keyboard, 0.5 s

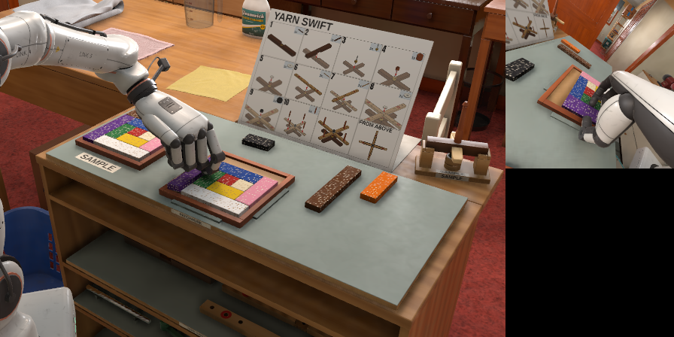R -110 671 1077, 16 99 -4, 81 -16 -56, 17, tips 25 39 155, 25 89 157, 9 64 89, -14 61 80, -31 60 72. Base. Camera 1563, 1 52 85, 100 -1 0

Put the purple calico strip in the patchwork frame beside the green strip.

> r9 w1 z4 thumb -1 -13 3 index -1 11 3
